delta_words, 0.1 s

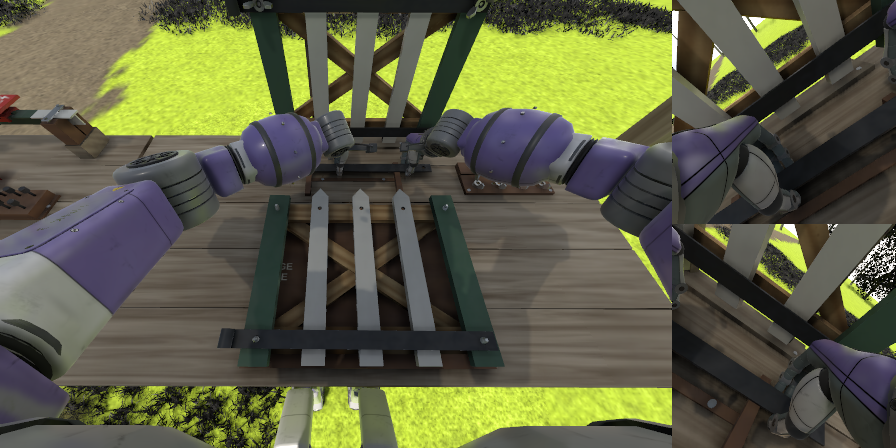R 211 491 479, 0 100 0, 1 0 100, 27, tips 15 24 125, 24 66 126, 6 66 126, -10 40 66. L 10 492 479, 0 100 1, 0 1 -100, 28, tips 15 -23 125, 24 -66 126, 7 -66 126, -10 -40 66. Base. Head 0 60. Camera 1333, 0 87 50, 100 0 0

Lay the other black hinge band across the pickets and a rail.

R right 0 close 17t501518495i499491497m500494497r500500497 L right 0 close 17t502479494i499508497m499506497r500500497 B500500500 E500499
